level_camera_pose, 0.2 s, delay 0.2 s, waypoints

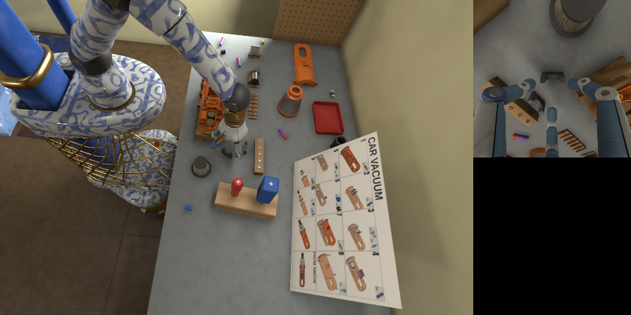R 44 746 412, 1 100 0, -34 1 94, 59, tips 0 -38 147, 32 18 147, -32 18 147. Base. Camera 1582, 8 90 44, 100 -8 0
R511687353501600500466501594059t500500500i500500500m500500500 B500500500

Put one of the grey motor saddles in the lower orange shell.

R511692353501600500465501594061i501501500m499501500
